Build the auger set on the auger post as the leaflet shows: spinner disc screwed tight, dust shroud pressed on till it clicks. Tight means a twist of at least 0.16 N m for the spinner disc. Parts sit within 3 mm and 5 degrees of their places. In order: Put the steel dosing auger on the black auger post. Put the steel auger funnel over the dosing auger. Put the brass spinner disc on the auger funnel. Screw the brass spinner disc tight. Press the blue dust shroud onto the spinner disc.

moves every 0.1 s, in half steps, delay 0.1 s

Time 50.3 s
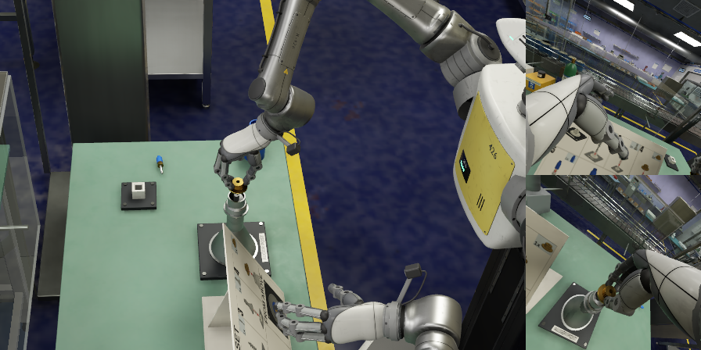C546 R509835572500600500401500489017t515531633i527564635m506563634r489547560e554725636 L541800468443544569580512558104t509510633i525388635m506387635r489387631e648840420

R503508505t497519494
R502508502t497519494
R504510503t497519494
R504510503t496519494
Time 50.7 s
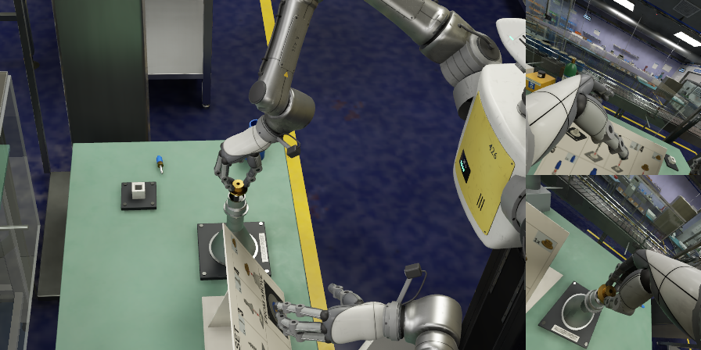C546 R509838573500600500401500489017t515531634i526565635m506563634r489547560e553727636 L541800468443544569580512558104t509510633i525388635m506387635r489387631e648840420

R504508503t496519494
R504504503t496519494
R504504503t496519494
Rt496519494
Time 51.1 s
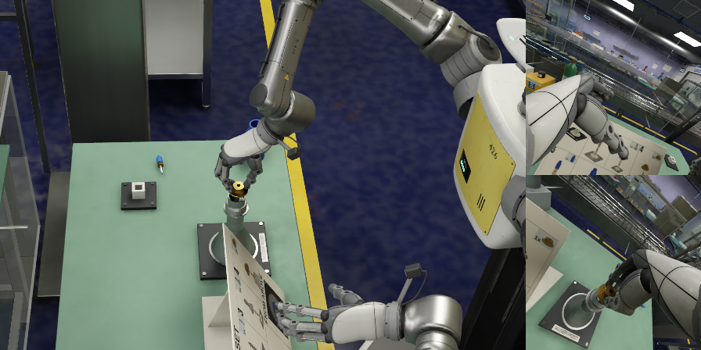C546 R509839573499600500401499489017t515531634i526565635m506563634r489547560e552728636 L541800468443544569580512558104t509510633i525388635m506387635r489387631e648840420

Rt496519494m501494498
Rt496519494
Rt496519494
R502500502t496519494
R502494502t496519494
R500488502t496519494
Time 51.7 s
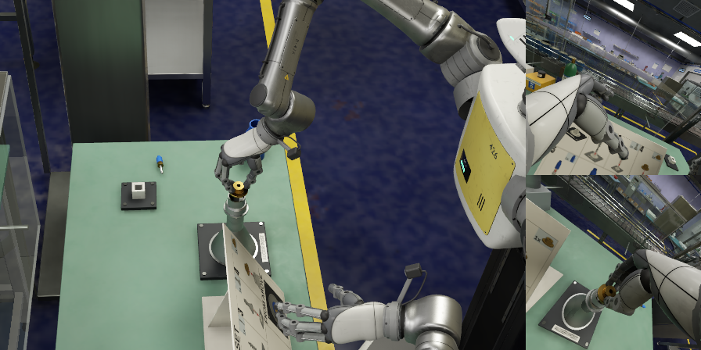C546 R509839573499600500401499489017t515531634i526564635m507563635r489547560e552728636 L541800468443544569580512558104t509510633i525388635m506387635r489387631e648841420

R500482502t496519494
R502482502t496519494
R502486500t496519494
Rt496519494
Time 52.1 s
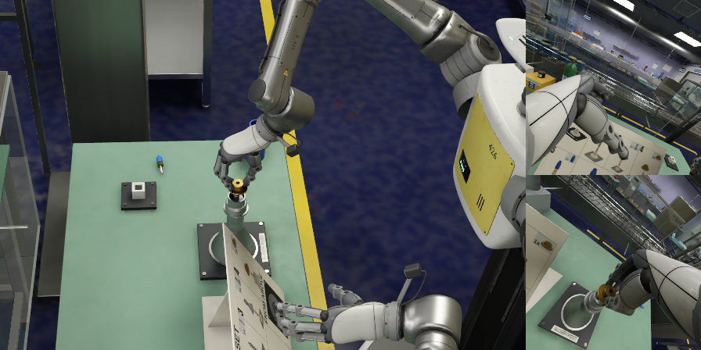C546 R509836573500600500401500489017t515531634i526564635m507564635r489547560e554726637 L541800468443544569580512558104t509510633i525388635m506387635r489387631e648840420

R500496502t496519494
Rt496519494
Rt496519494
Rt496519494
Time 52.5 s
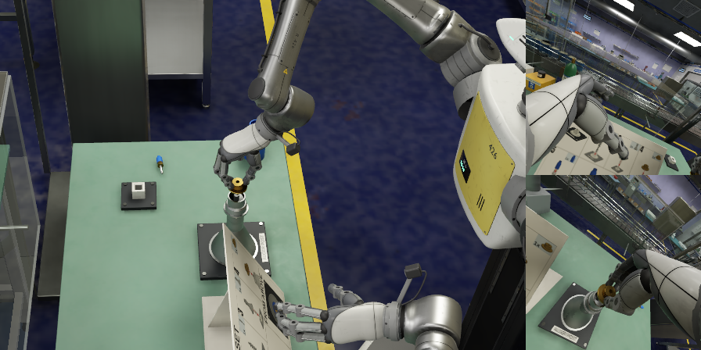C546 R509835572500600500401500489017t515531634i526564635m507564635r489547560e554726637 L541800468443544569580512558104t509510633i525388635m506387635r489387631e648840420

R501502504t496519494
R499508504t496519494
R499510504t496519494
R502510502t496519494
R504508503t496519494
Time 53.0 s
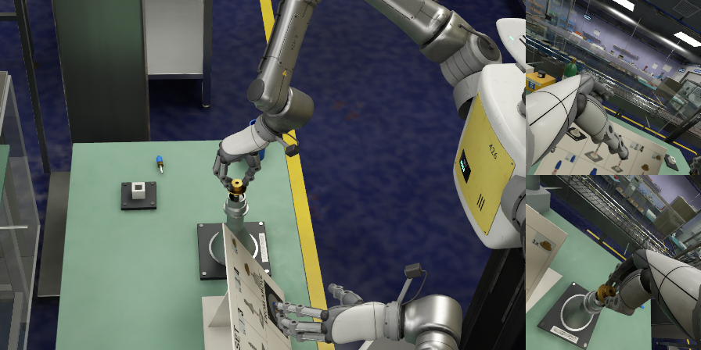C546 R508837573500600500401500489017t515531634i526564635m507564635r489547560e553727637 L541800468443544569580512558104t509510633i525388635m506387635r489387631e648840420

R504508503t496519494
R504508501t496519494
R504506501t496519494e495502489
Rt496519494
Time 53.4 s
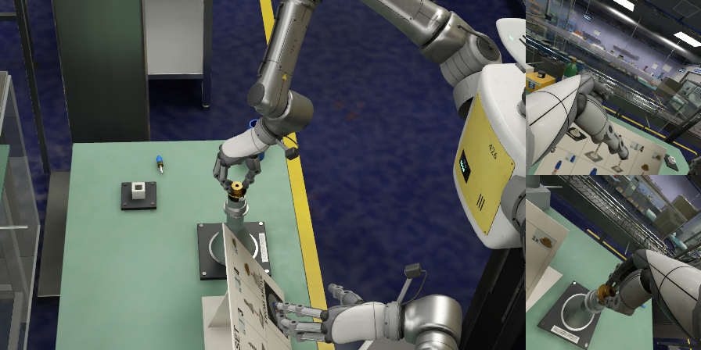C546 R508839573500600500401500489017t515531634i526564635m507564635r489547560e552728635 L541800468443544569580512558104t509510633i525388635m506387635r489387631e648840420

Rt496519494
Rt496519494
Rt496519494
Rt496519494
R504500503t496519494
R504500501t496519494
